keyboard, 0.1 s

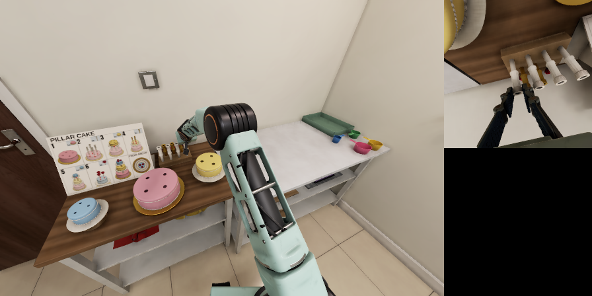R -224 507 737, -28 69 67, -92 0 -39, 23. Base. Camera 650, 0 60 80, 100 0 0

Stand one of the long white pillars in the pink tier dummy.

> r8 x12
